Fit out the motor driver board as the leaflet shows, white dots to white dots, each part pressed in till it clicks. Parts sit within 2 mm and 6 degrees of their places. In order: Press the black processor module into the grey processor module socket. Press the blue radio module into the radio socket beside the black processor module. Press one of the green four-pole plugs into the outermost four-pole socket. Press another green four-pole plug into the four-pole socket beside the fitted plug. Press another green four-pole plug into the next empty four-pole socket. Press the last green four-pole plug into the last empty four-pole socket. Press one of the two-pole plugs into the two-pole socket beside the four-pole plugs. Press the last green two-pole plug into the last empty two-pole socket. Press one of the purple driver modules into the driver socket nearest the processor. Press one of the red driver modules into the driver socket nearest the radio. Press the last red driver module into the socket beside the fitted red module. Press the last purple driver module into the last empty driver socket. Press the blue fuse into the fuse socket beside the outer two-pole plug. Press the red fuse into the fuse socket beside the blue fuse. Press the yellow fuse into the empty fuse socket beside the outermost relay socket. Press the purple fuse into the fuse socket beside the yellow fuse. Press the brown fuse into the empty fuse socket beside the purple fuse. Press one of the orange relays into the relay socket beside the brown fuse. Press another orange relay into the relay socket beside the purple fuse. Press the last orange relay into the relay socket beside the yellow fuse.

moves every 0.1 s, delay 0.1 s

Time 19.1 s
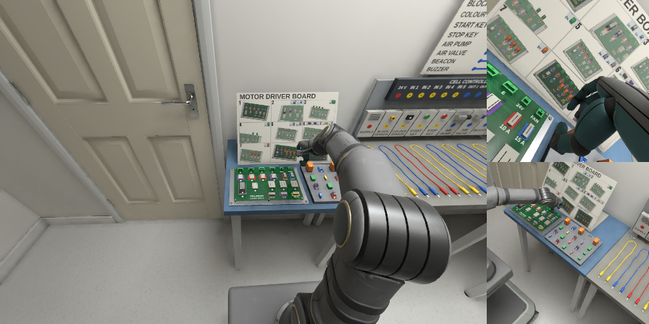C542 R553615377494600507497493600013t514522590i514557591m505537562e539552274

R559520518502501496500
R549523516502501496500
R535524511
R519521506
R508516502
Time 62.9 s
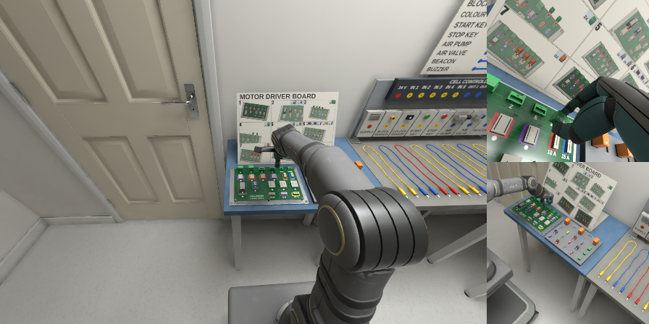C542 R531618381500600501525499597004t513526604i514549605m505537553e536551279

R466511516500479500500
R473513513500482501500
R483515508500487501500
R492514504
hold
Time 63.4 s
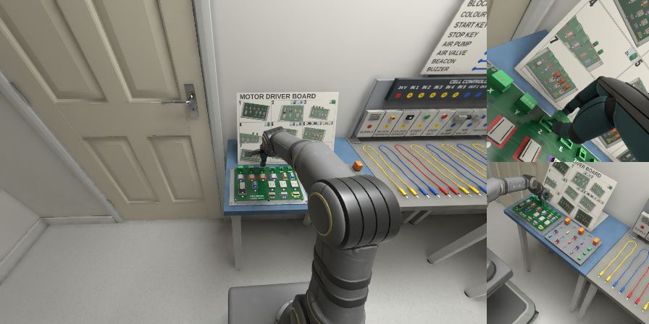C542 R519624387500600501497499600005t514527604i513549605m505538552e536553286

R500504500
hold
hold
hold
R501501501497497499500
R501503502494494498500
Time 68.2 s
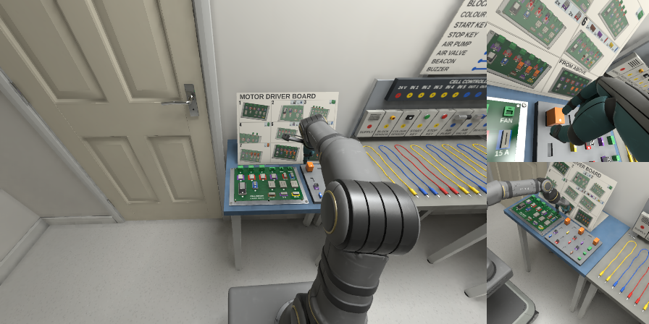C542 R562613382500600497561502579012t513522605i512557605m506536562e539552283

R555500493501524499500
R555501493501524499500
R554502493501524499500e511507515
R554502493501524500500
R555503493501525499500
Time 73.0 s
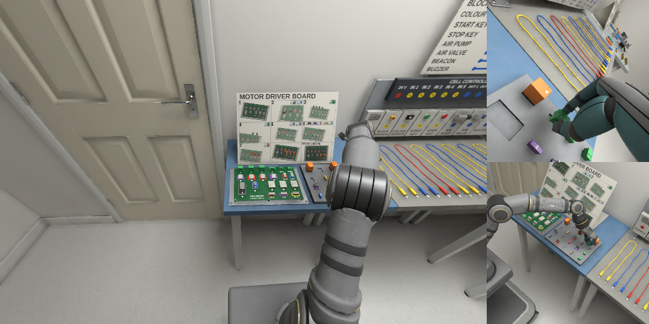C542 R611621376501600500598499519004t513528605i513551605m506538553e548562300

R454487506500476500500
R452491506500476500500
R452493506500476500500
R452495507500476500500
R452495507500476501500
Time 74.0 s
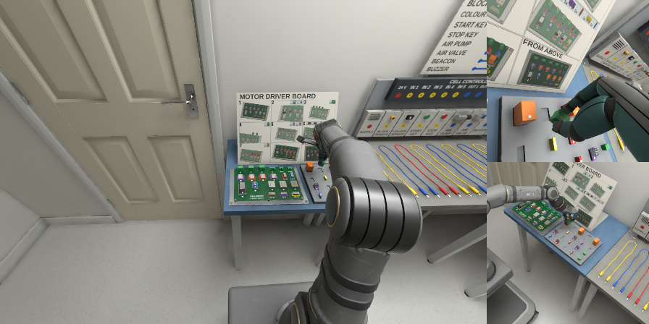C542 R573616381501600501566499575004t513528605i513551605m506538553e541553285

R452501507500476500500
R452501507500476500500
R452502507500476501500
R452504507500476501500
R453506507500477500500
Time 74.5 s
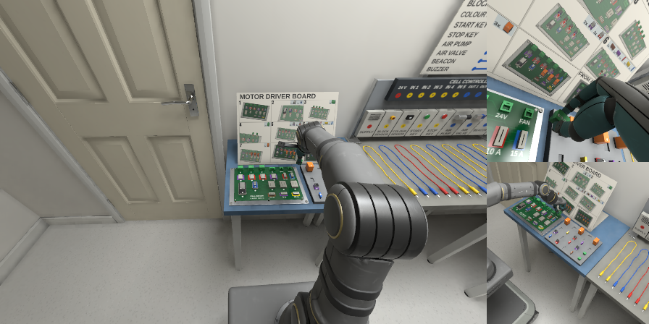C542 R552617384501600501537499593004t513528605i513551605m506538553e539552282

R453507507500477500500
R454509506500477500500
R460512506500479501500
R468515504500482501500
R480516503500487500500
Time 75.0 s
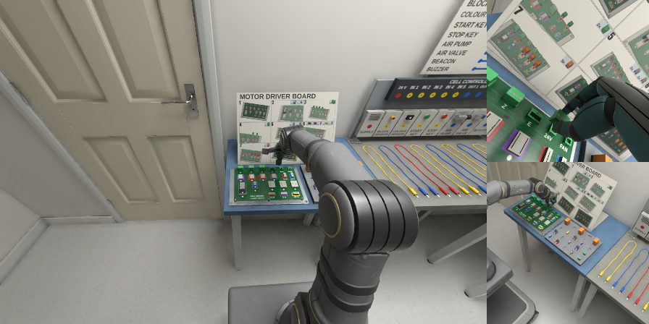C542 R533620386501600501505499600004t513528605i513551605m506538553e538552284

R490515501
R497510501500497500500
hold
hold
hold
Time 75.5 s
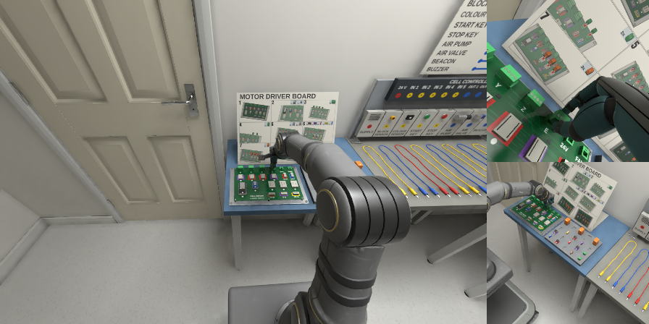C542 R529625387501600501496499600004t513528605i513551605m506538553e539553286

R501500501499501500500
R501502501498501500500
R501503501498501500500
R501504500
R500503500
hold
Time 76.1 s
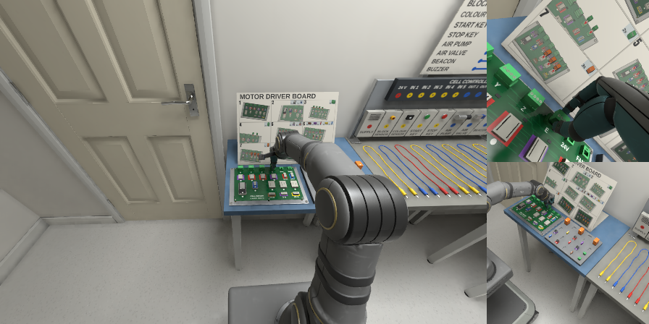C542 R530626387501600500497501600004t513528605i513551605m506538553e539553287

hold
hold
R501505500t502520492i503481493m500500501
R501509500t504532484i506471484
R501512500t505536479i507466479
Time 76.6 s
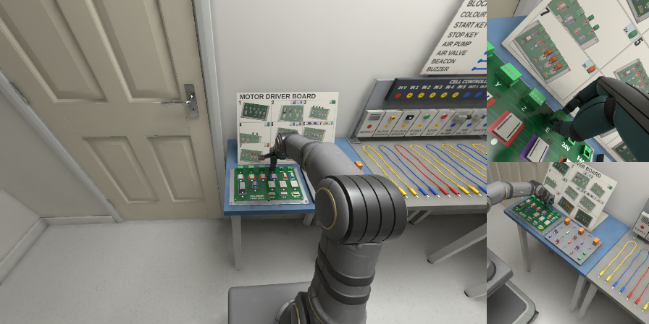C542 R528627383501600500497500600003t513529604i513550605m506538553e537555284

R500513500499500500500t505536479i507466478
R500512501i508466478m500500499
hold
hold
hold
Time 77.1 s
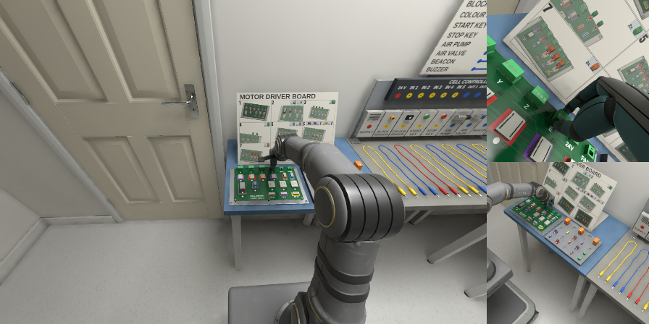C542 R528629384501600500497500600002t513529604i513550605m506538553e537555285

R501504500
R501502500t504529486i505473486
R500501500t501510497i502490497
R500500501t500499500i500501500
Rt500499500
Rt500498500i499501500
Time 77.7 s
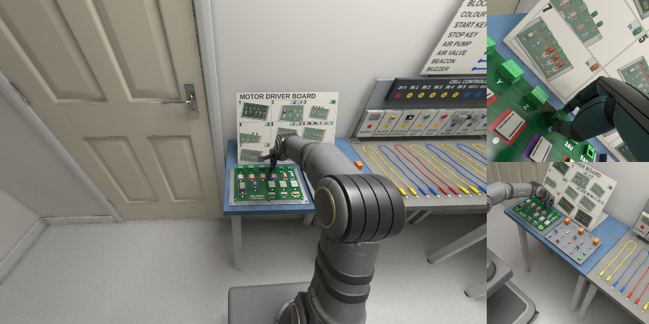C542 R528629383501600499497501600005t513527605i513551605m506537553e537555284

Rt500498500i500502500
Rt500494500i500505500m500500502
Ri500506500
R501500500t500496500i499503500m500498506
R501497500t500499500m500499506
R501492500t500501500i500499500m499499506
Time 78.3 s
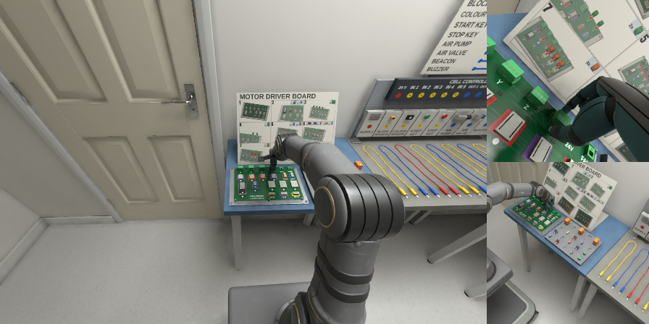C542 R529628387501600499497501600013t512521605i513557605m506537555e539554288

R503485499500503500500
R509479498500508500500
R518476495500514500500m500501502
R530475493500519500500
R539479490500522500500
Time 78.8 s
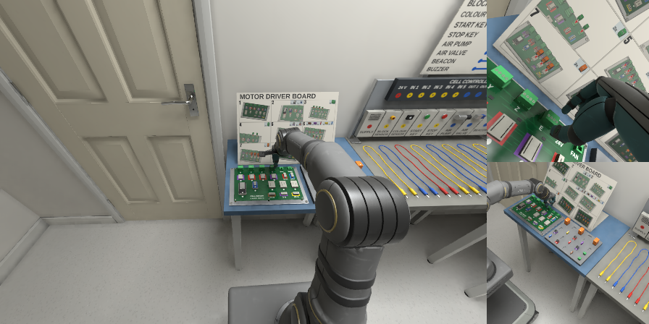C542 R533621386501600499507501600012t513522605i513557605m505536561e538552284

R546483489500523500500
R548487488500523500500
R549490488500524500500
R549491487500524499500
R549493487500524499500
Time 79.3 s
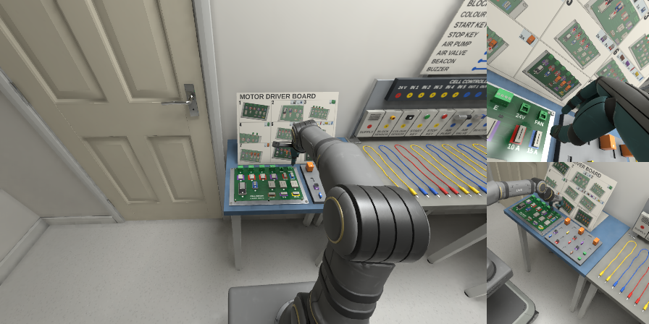C542 R550615382500600499536501593012t513522605i513556605m505537562e539551280

R550495487500523499500
R550497488500523500500
R550498488500524500500
R550499488500524500500
R550500487500524499500
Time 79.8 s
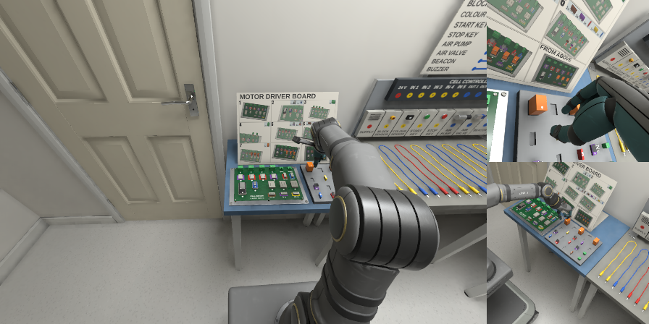C542 R569614373500600499565501576012t513522605i513556605m505537562e538552276

R550500487501523499500
R549501487500523499500
R549503487500524500500
R549504488500524500500
R550505488500524500500
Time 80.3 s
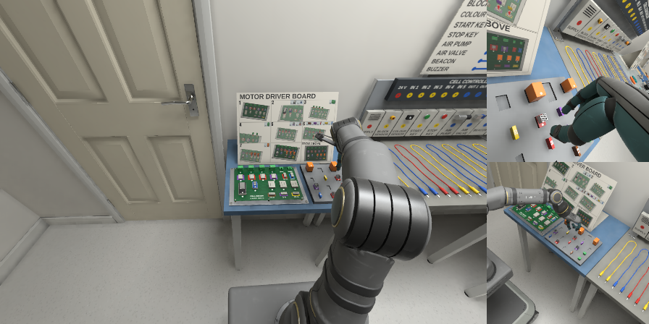C542 R590614367500600499587500549012t513522605i513556605m505537562e541553280

R549507488500523499500
R548510487500523499500
R543514488501522499500e515512519
R536517490501520500500
R525519494500515500500
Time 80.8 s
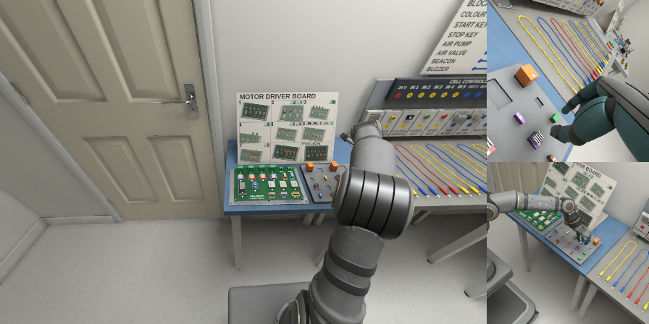C542 R611617366500600500599500517012t513522605i513556605m505537562e547556292

R514518497
R505514499
hold
R500503500
hold
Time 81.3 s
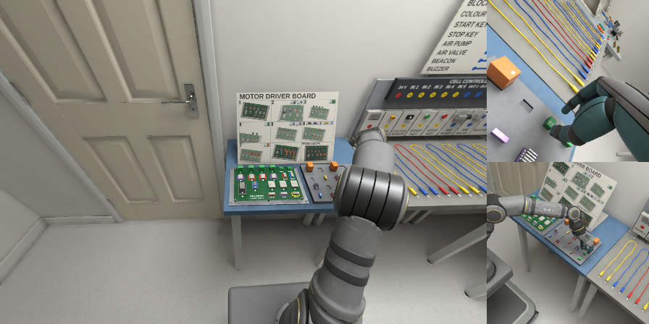C542 R618623364500600500600500504012t513522605i513556605m505537562e550559296

hold
R500505500500501500500
R500511500
R500515501
R500515501
R500511501
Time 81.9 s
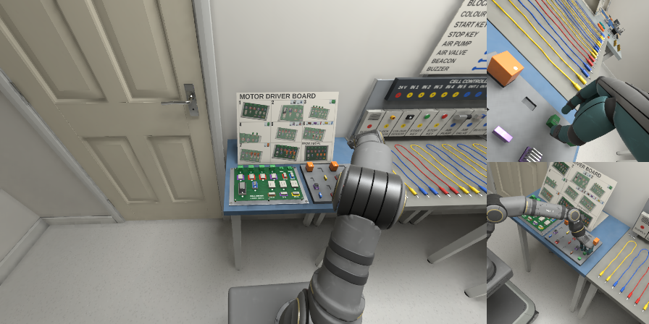C542 R618626364500600500600500503012t513522605i513556605m505537562e550560297

R500508500
hold
hold
hold
Rt500503500i500498500
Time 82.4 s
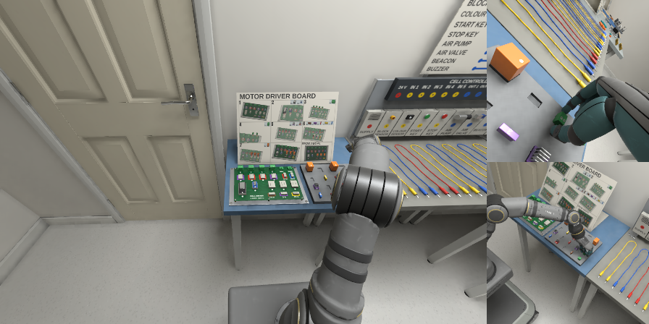C542 R618629364500600500600500503012t513522605i513556605m505537562e550561298

Rt500505500i500495500
Rt500505500
Rt500505500i500495500
Rt500505500i500495500
Rt500502499i500498499
Rt501506498i501494498m500500499
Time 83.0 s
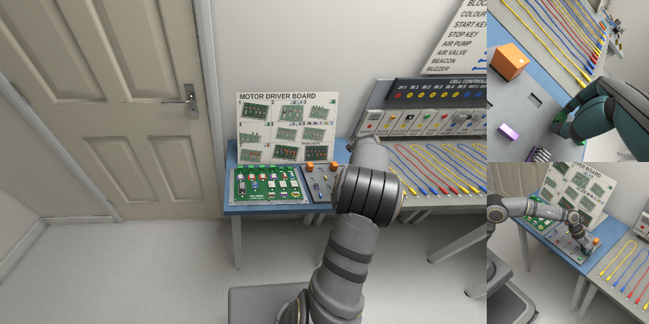C542 R618629364500600500600500503005t513527605i513552606m505537562e550561298

Rt501510496i502490496m500500497
Rt501511496
Ri502489497m500500497
Rm500500497
Rt501510497
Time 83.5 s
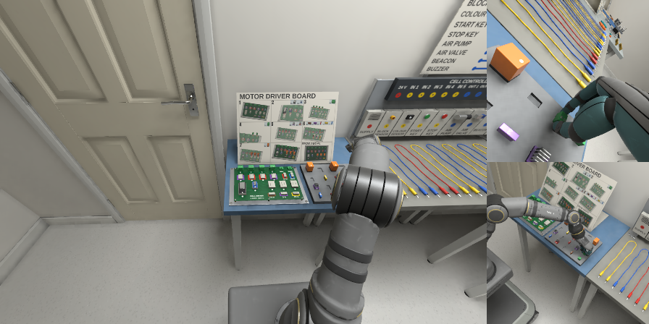C542 R618629364500600500600500503003t513528604i514551605m505537559e550561298

Ri501489496m500500497
hold
hold
R500495500m500500498
R499490501501499500500
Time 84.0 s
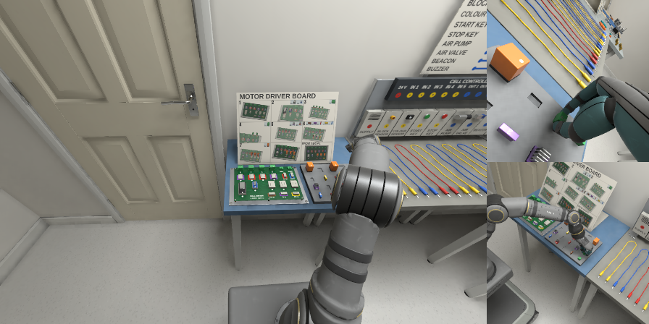C542 R618629364500600500600500503003t513528604i513550605m505537556e550561298

R494484502501494500500
R487482504500489500500m500501498
R476481507500483500500
R467483510500480500500
R461486512500478500500
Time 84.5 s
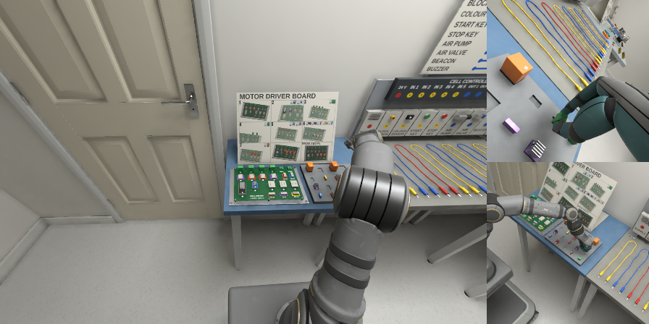C542 R614624366500600500599500513004t513528604i513550605m505538553e549558294

R459489512500477499500
R458491512500476500500
R458493512500476500500
R457494513500476500500
R457495513500477500500
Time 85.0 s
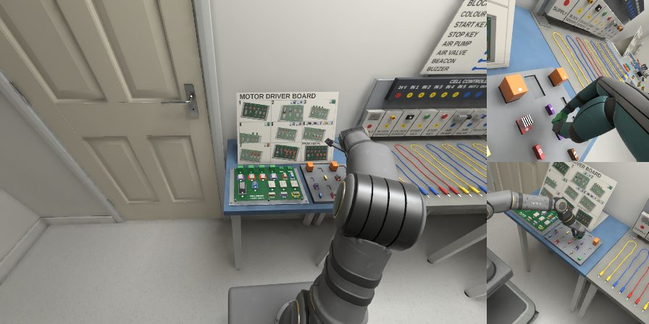C542 R597619370501600501589499545004t513528604i513550605m505538553e544553286

R457496513500477500500
R458497513500477500500
R458498513500477500500
R457498513500476500500
R457499513500476500500
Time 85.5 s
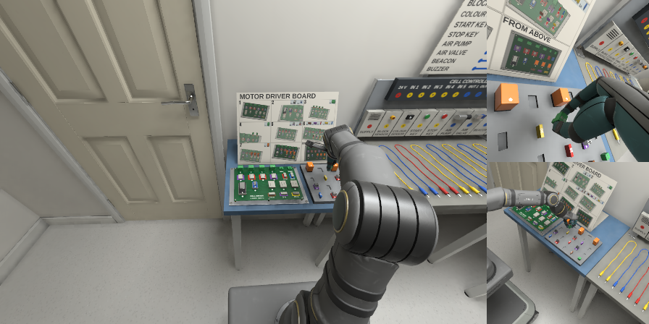C542 R579617376501600501569499572004t513528604i513550605m505538553e542551281

R457500513500476500500
R457501513501477500500
R457502513501477501500
R458503513500477501500
R458504513500477500500
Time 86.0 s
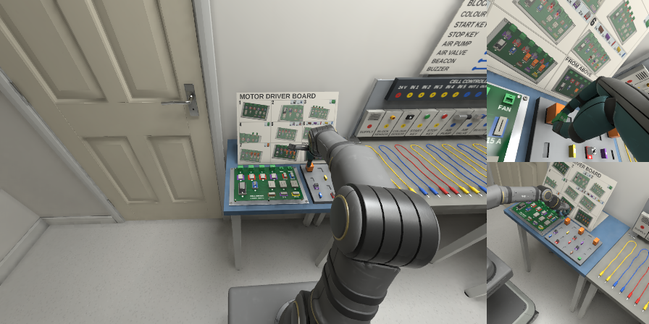C542 R561617381501600502540498591004t513528604i513550605m505538553e541551280

R458506513500476500500
R459508512501477500500
R464511511500479500500
R471514509500482500500
R482515506500488501500
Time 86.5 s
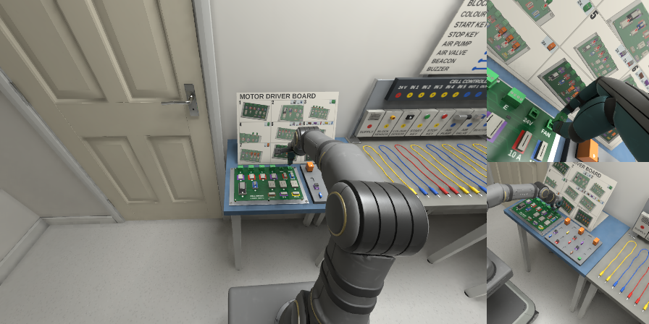C542 R544620386501600502508498600004t513528604i513550605m505538553e541552283

R491514503500493501500
hold
R500505500
R501501500
hold
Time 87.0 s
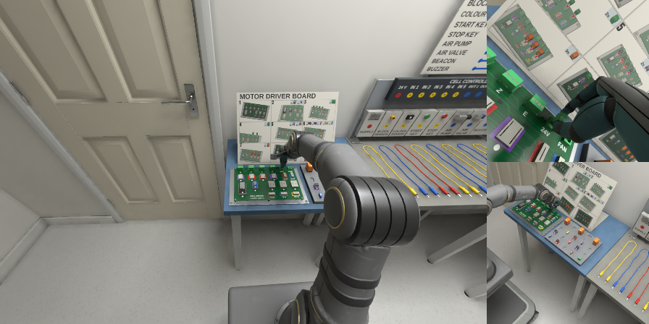C542 R539625387501600502497498600004t513528604i513550605m505538553e541553286

hold
R501501500501499499500
R501502500501497498500
R501504500
R500504500501498499500
hold
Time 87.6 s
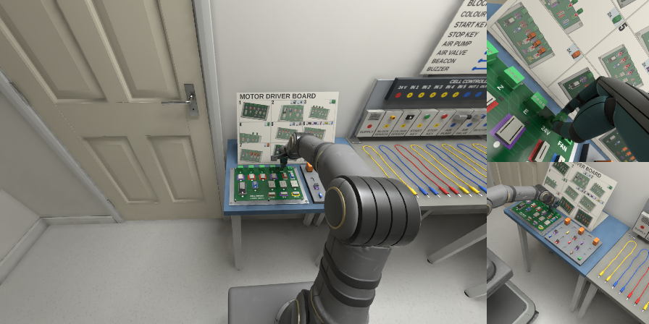C542 R539626387502600503494497600004t513528604i513550605m505538553e542553286

R500502500
hold
hold
R500505500t502520493i503481492m500499501
R500509500t505532484i507469482
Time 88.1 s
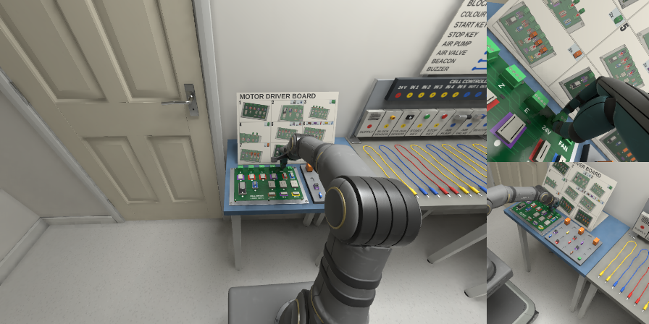C542 R538627384502600504494496600004t513528604i513550605m505538553e540554282

R500512500t506537478i506464475
R500513500t508537478i501465475
Rt511536478m500501499
R502512500t510536478
Ri507465476
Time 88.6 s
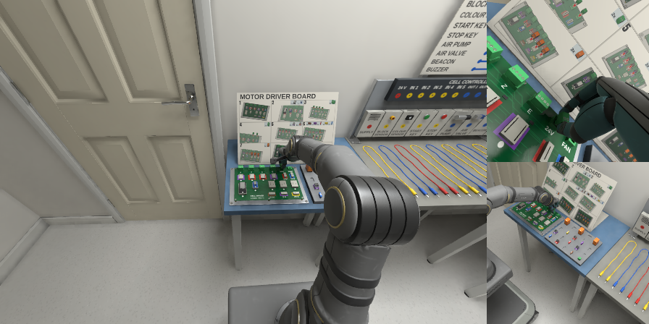C542 R537628384502600505494495600000t507530603i515549605m505538553e540554283

hold
hold
R503508501
R503505500
hold
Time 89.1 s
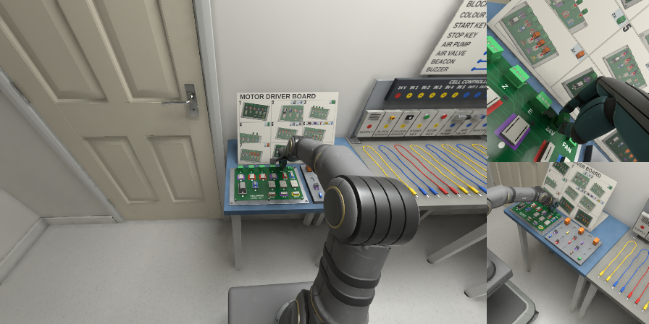C542 R537628384503600505494495600000t506530603i514549605m505538553e540554283

hold
hold
R503503500t511532483i506468480
R503501500t510529485i505471483
Rt510527487i505473485
R502501500t509526488i504474486
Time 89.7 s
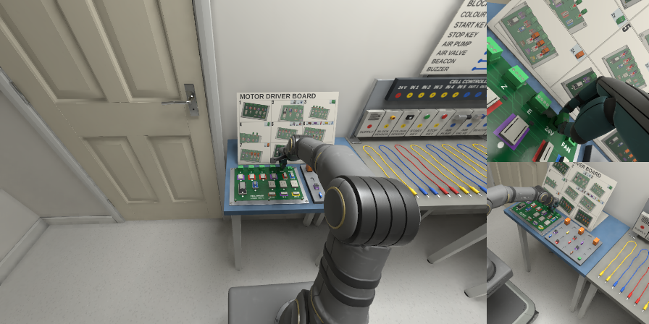C542 R537628384502600504494496600001t506530603i514549605m505538553e540554283

R502501500t509525489i504475487
Rt508524490i504476488
Ri504477489
Rt507524490
R502501500t506520493i503481492
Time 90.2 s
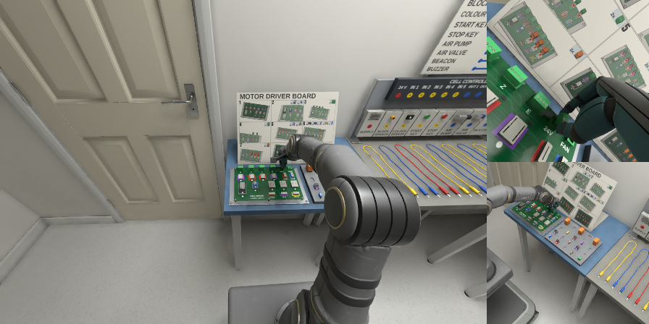C542 R539626387502600504494496600002t507529603i514549605m505538553e542553286

R502499500t506518494i503484493
R502498500t505516495i502486494
Rt505514495i501487495
Rt504514496i502488496
Rt504513496i502489496
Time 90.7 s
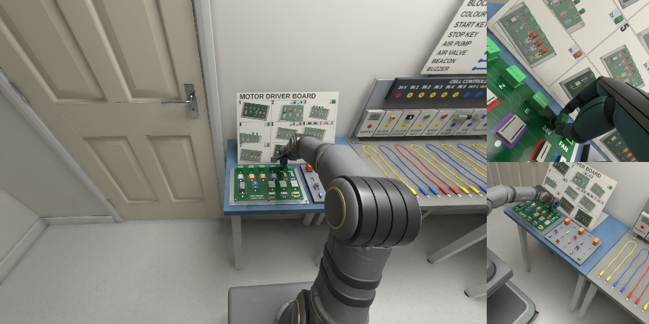C542 R539626387502600504494497600003t508528604i513549605m505538553e542553286

Rt503512496
Ri501489496
R500500500500501500500
R500499500500506502500t503511497i501490497
R500498500501511503500
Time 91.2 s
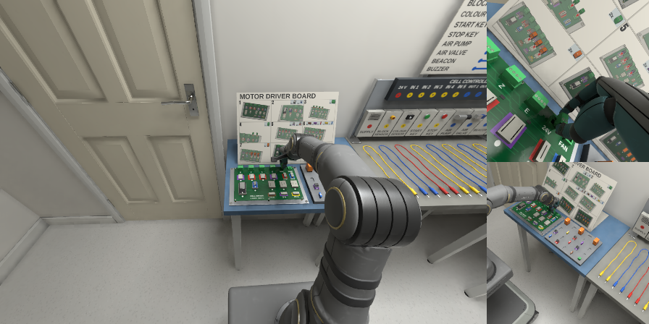C542 R539626387502600504494497600003t508528604i514550605m505538553e542553286

R500498501502517505500
R500499501502519506500t502511497
R500499501502520506500
R501499500502518505500
R500500500502512503500
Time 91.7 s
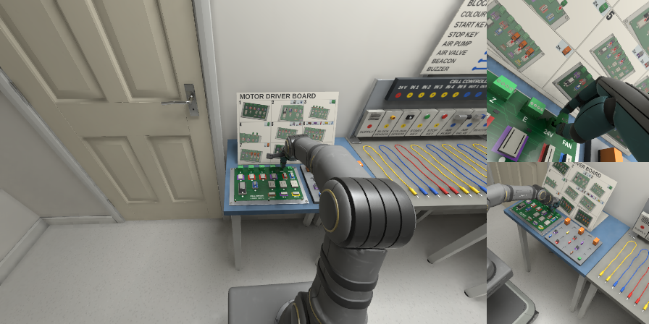C542 R539626387497600505516495599003t507528604i514550605m505538553e539553285

R500500500
hold
hold
hold
R501500500501500502500
R501501500502500503500
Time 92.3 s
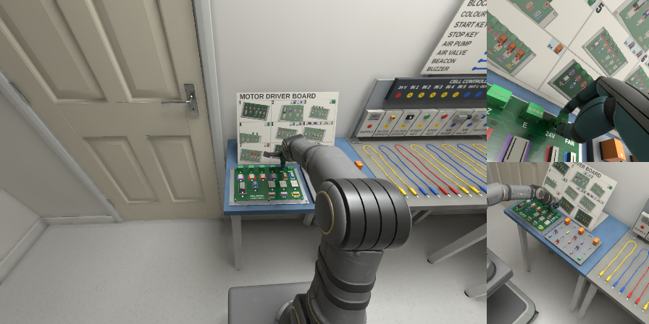C542 R539625387495600508526494596003t507528604i514550606m505538553e537552285

R501502500
R500503500t502510497i502489496
R500504500500499501500
R500504500t502510497
Ri501491496
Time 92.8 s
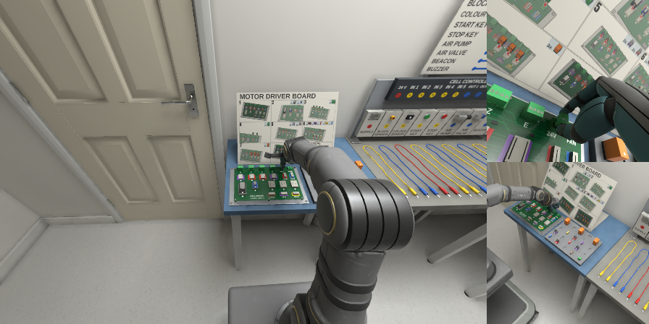C542 R537627384492599510527493596003t506528604i514549605m505538553e536553281

hold
hold
hold
R501501501499503501500
R501500501499506501500
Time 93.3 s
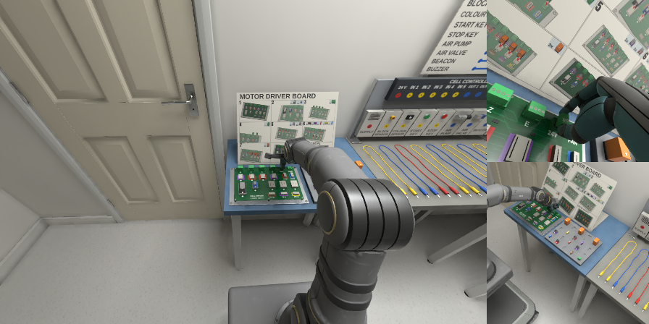C542 R537628384492599509526493596003t505528603i515549605m505538553e536553281

R500500501498509502500
R500500501498511502500
R500500502498511502500
R500500502498510502500
R500501501
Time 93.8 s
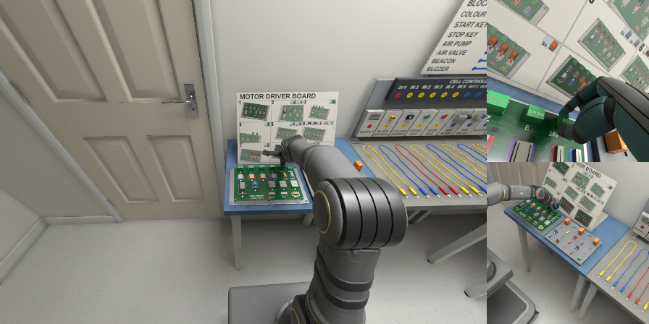C542 R537627384490599508538496593003t505529603i515549605m505538553e535554282

hold
R500502500t505511497i500492498
R500503501
hold
hold
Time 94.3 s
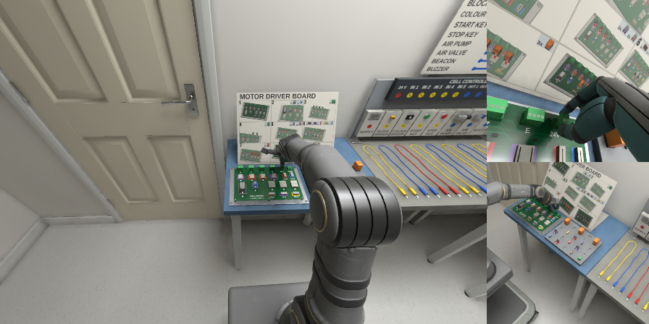C542 R537628384489599508542498590003t505529603i514550605m505538553e534554282

hold
R500501500
R500500500
hold
hold
